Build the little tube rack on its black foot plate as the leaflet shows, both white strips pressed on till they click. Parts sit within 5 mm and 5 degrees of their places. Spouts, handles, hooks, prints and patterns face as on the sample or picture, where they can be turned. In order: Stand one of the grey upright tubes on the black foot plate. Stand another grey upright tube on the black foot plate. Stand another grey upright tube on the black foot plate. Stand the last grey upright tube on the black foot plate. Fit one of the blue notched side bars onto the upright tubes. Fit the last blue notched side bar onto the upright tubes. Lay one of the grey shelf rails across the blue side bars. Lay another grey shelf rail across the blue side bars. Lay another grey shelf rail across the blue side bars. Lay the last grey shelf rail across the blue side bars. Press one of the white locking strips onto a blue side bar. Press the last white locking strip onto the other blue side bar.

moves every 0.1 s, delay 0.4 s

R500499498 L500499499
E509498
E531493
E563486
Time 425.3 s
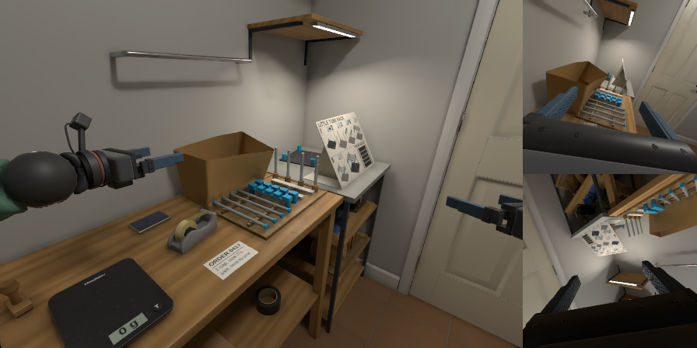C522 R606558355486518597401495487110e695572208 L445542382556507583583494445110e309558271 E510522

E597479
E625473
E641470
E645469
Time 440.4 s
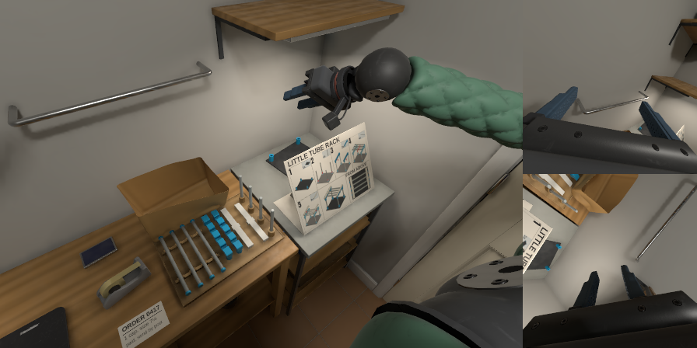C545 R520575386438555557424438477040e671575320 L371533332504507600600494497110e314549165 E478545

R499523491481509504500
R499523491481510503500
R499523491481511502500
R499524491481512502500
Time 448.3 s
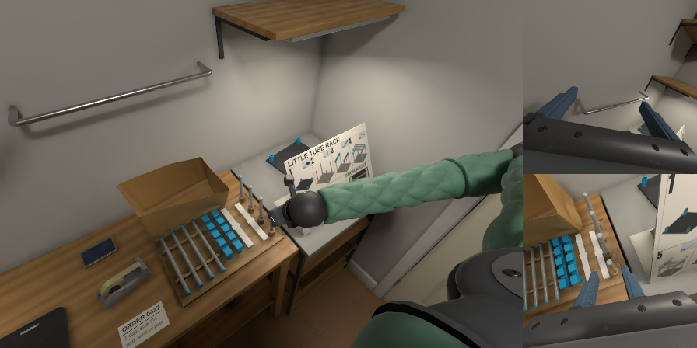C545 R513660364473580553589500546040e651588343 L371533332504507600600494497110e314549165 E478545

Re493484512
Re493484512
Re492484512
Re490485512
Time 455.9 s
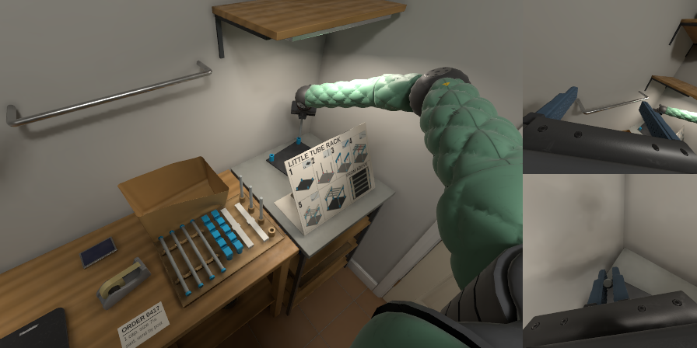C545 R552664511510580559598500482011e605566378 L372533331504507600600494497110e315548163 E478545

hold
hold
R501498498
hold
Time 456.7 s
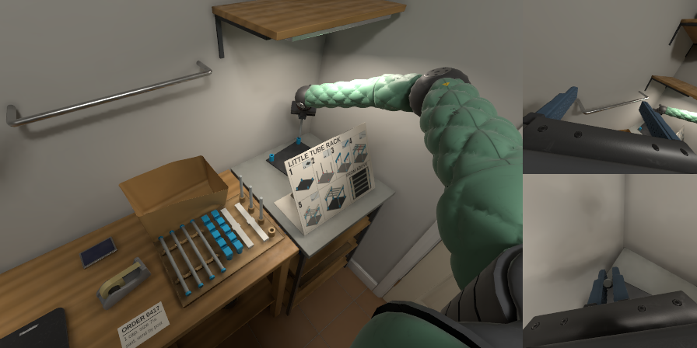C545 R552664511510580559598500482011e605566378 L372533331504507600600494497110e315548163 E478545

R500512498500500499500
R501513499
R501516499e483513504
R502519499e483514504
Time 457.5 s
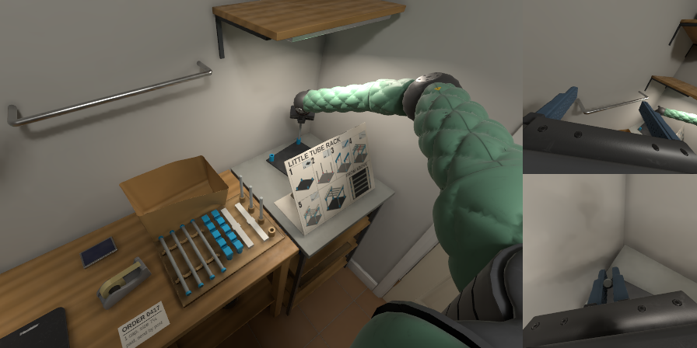C545 R552670511511580559598500482011e603569379 L372533331504507600600494497110e315548164 E478545

hold
hold
R502502499
R501499499500500500527
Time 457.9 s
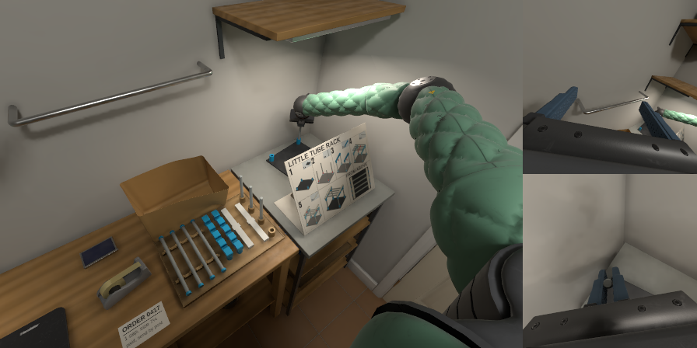C545 R552674511511580559598500482011e601572380 L372533331504507600600494497110e315548165 E478545

R501498499
hold
hold
R502496497
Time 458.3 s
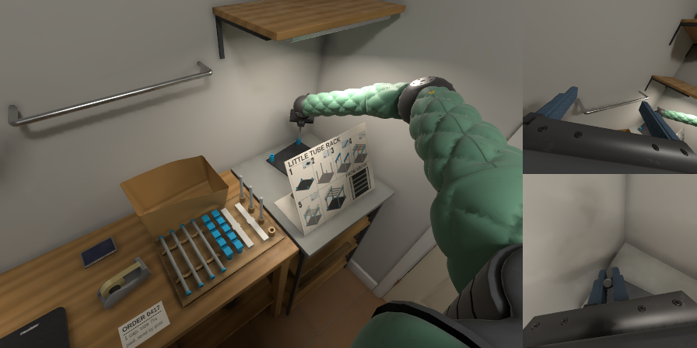C545 R552674511511580559598500482011e601572379 L372533331504507600600494497110e315549165 E478545

R502491496
R503483494
R504471492
R505463489e512483498
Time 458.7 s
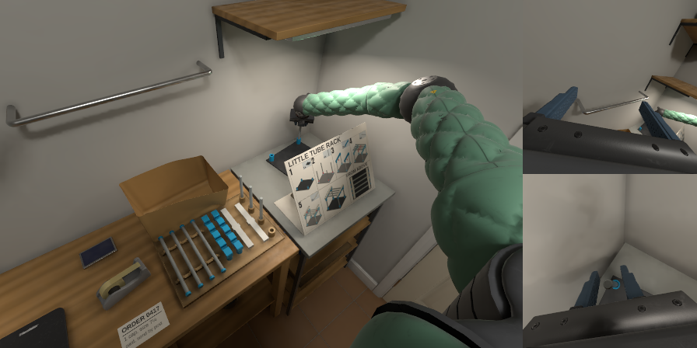C545 R552674511511580559598500482038e601571378 L372533331504507600600494497110e315548163 E478545

R505466488e511483497
R502471487500499500500e510487496
R494479478499497500500e510489496
R486483468499494500500
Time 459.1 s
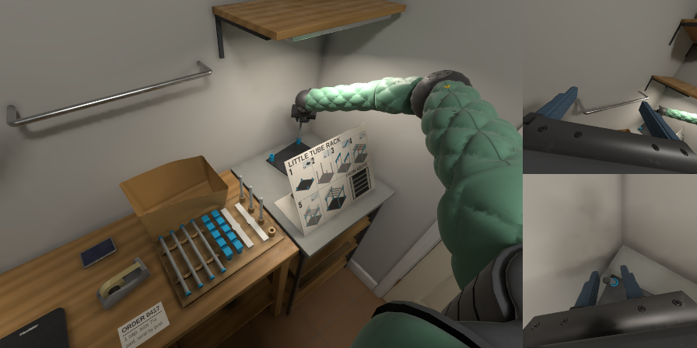C545 R553665508511580559598500482038e606567377 L372533331504507600600494497110e315548163 E478545

R478486459499492500500
R474488453499490500500
R473489452499490500500e512493494
R472490450498489500500e511493494
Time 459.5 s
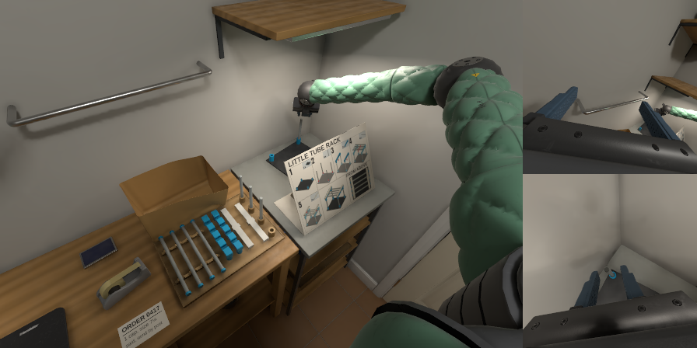C545 R552654501509580559599500485038e615559374 L372533331504507600600494497110e315548163 E478545

R472490450498489500500e510494494
R472490450498490500500e509496495
R473490452499490500500e504496497
R472491451499490500500e503497498
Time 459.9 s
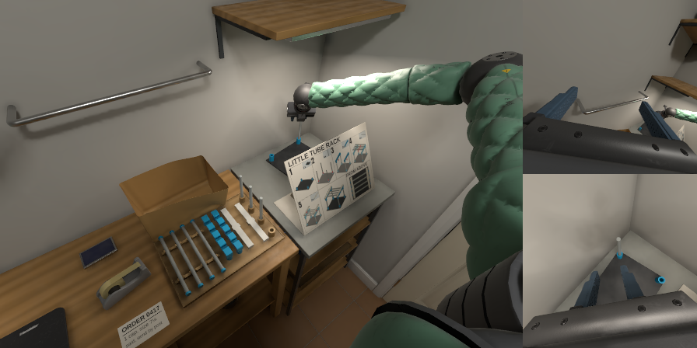C545 R541649482501581559600499499038e624555369 L372533331504507600600494497110e315548164 E478545

R472490451498491500500e503497498
R472491451498491500500e500498500
R472490451499492500500e499498501
R472490450499492500500e497498502
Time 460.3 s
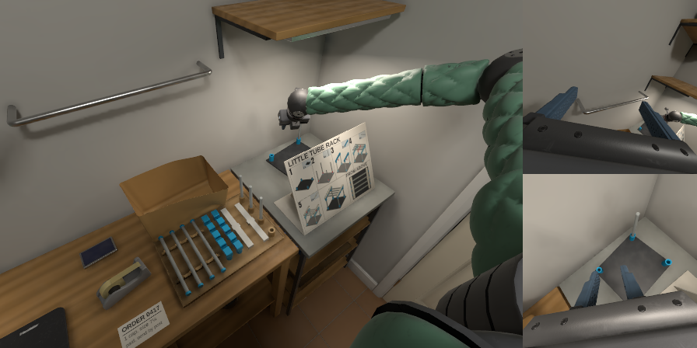C545 R529645462493582557599499514038e631552366 L372533331504507600600494497110e315548164 E478545

R472490450499493500500e494498504
R474491452499494500500e493499505
R473490452499495501500e489498507
R474492451499497501500e486498509
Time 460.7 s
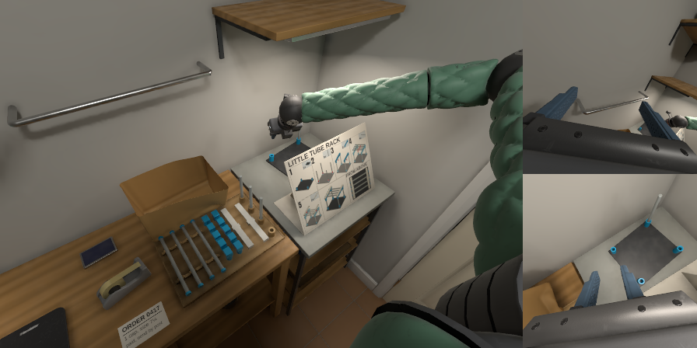C545 R517642441486583554596499526038e633551364 L372533331504507600600494497110e315549164 E478545

R478497450499497500500
R483505449
R491514449500498500500
R497521449500498500500e492514505
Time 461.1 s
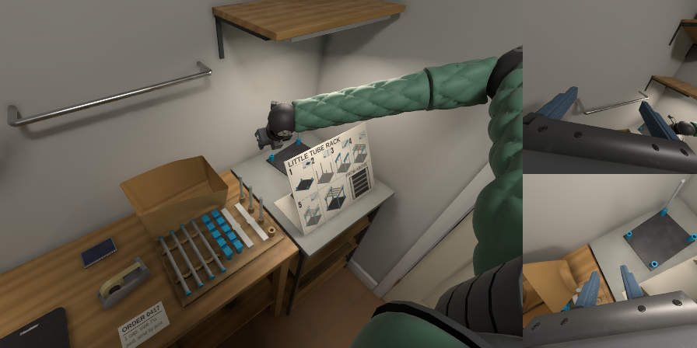C545 R505638421481583552594500534038e632550365 L372533331504507600600494497110e315548164 E478545

R504528453500498500500e496515503
R508531456499498500500e498518501
R511532461e501521499
R511528468500499500500e501518499
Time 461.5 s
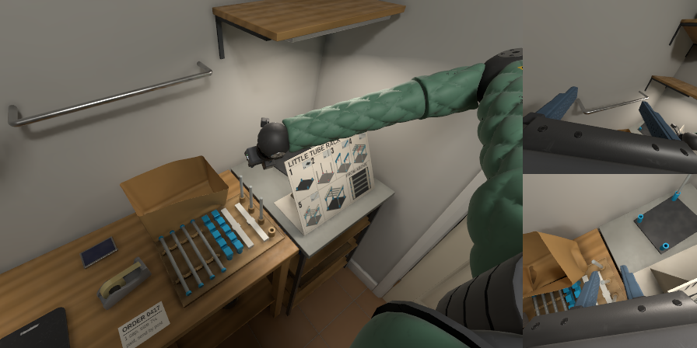C545 R498642399480584551593500537038e629553367 L372533331504507600600494497110e315548164 E478545

R509521478
R507513487
R504505494
hold
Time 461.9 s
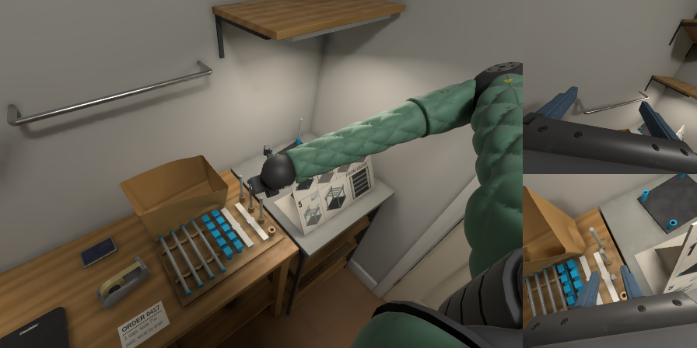C545 R501654382479584550592500539038e629559367 L372533331504507600600494497110e315549165 E478545

hold
hold
hold
R502499500
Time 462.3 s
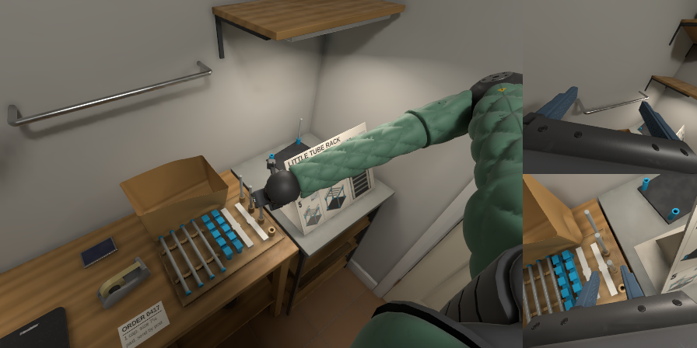C545 R503659377479584550592499539038e629564366 L372533332504507600600494497110e315549165 E478545

hold
R502499500
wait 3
R500504502
R498510505
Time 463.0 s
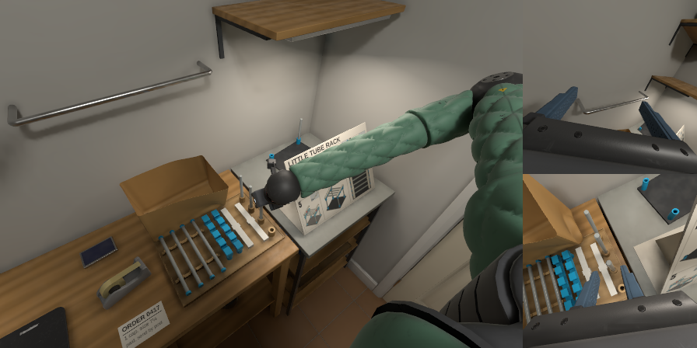C545 R503659378479584550592499539038e630564366 L372533331504507600600494497110e315549165 E478545

R496517510
R495522514500500501500
R496523514e487508507
R497520511
R497513508500499500500
R498509505
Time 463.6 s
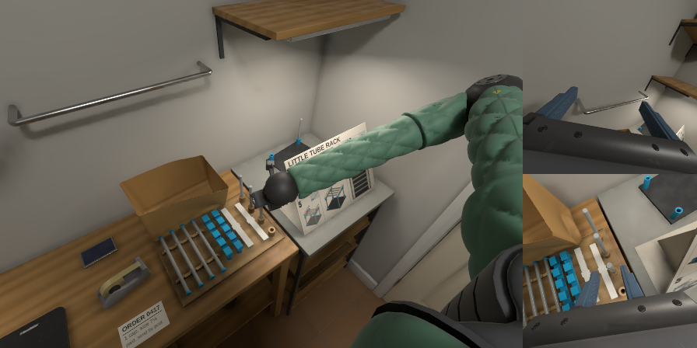C545 R502662379479584550592499540038e628566367 L372533332504507600600494497110e315549165 E478545

R500504503
hold
hold
R501499499500500500462
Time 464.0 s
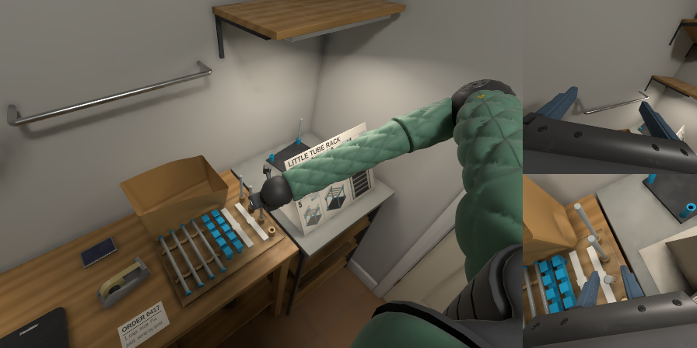C545 R500672385478584550592500540038e624569369 L372533331504507600600494497110e315549165 E478545

hold
hold
hold
R502498499
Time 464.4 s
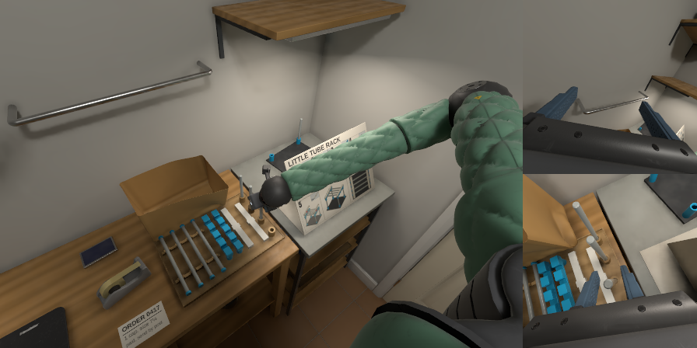C545 R499674386478584550592500540038e623570369 L372533331504507600600494497110e315549165 E478545

R502491499
R501483500
R501476500500501500500
R501472502500502500500e501486501
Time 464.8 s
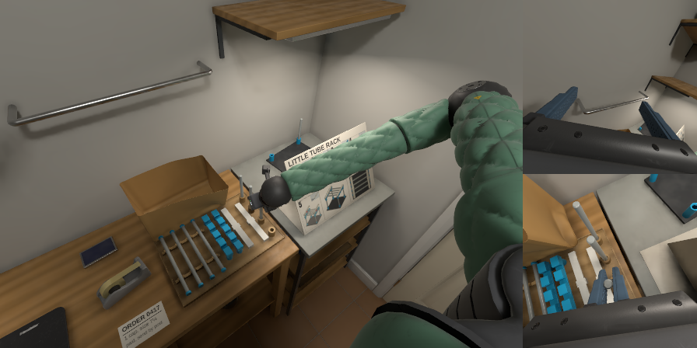C545 R499674386478584550592500540011e623570369 L372533331504507600600494497110e315549165 E478545

R500472508500506500500e495486504
R499474516500511500500e491487507
R498478523500516500500
R498479527500519500500
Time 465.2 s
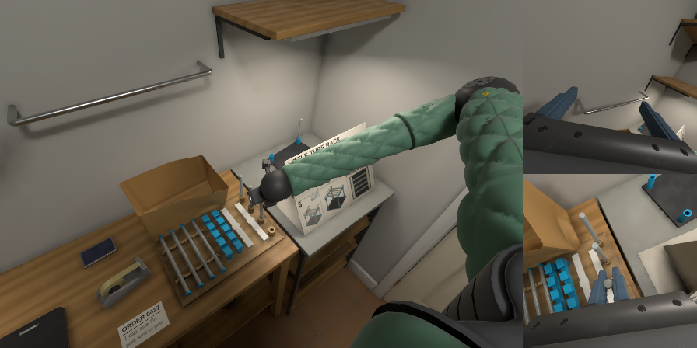C545 R500666386479584550592500539011e625567369 L372533331504507600600494497110e315549165 E478545

R498481528500520500500
R498483527500519500500e479497511
R500484528501520500500e479496511
R502485527501520500500e480497510
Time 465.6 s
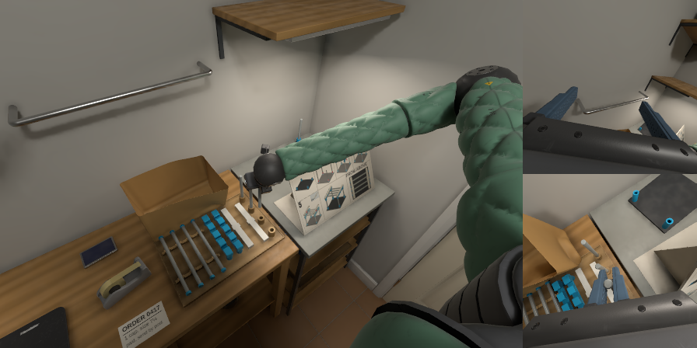C545 R498656394488584553598500522011e623562371 L372533332504507600600494497110e315549165 E478545

R507488528500520500500e483499508
R512491530500519500500e487498506
R520494534500520500500e494500503
R527497535501520500500e498501501
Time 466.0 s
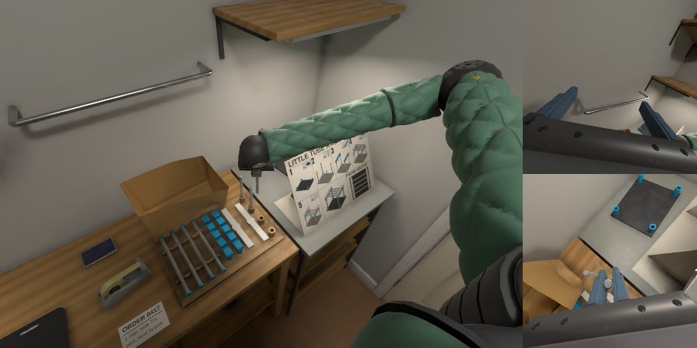C545 R498651404502584554600500497011e616561374 L372533331504507600600494497110e315548164 E478545

R536503536501519500500e504505498
R542505537500518500500e509503496
R546506536500516500500e510504495
R546506534501514500500e510504495
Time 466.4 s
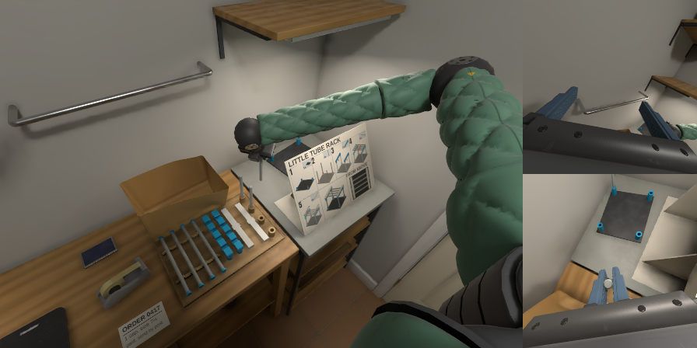C545 R504647419519584551594500465011e612559376 L372533331504507600600494497110e315548164 E478545

R548506534501513500500e511505494
R546506532500512500500e509504495
R547506531500511500500e507502496
R548507531500510500500e505504497
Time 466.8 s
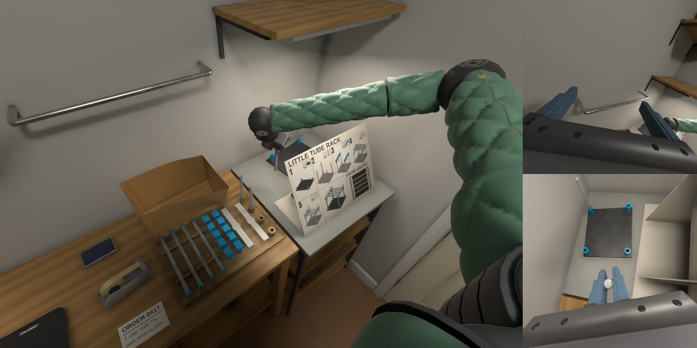C545 R521649435531584544582500442011e617560374 L372533331504507600600494497110e315548164 E478545

R548506531500510500500e506505496
R548507530501510500500e504507497
R548506530501509500500e500505500
R548506531500509500500e499505500
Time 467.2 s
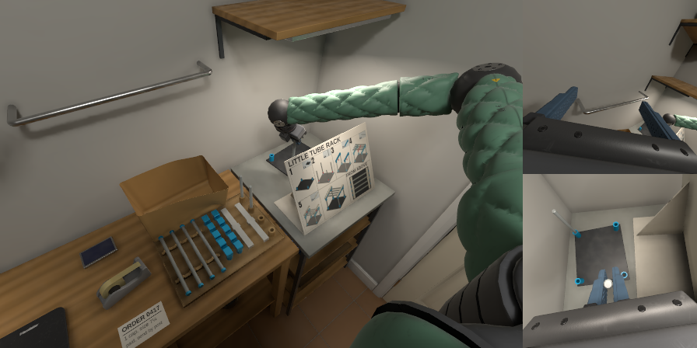C545 R541653449539584538570500429011e623561370 L372533331504507600600494497110e315548164 E478545

R548506531500509500500e497507501
R547507529501509500500e494508503
R541509525501508500500e492509504
R533509521501507500500e489509506
